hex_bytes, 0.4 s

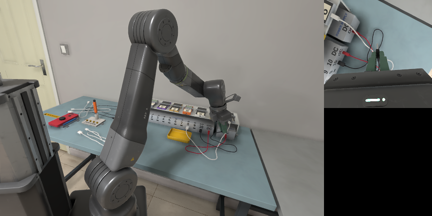R 319 379 647, 39 92 8, 22 0 -98, 8. Base. Camera 505, 2 40 92, 100 -5 0

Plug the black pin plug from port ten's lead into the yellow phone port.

8405AA81DA9B7FF1F2FEE800800800
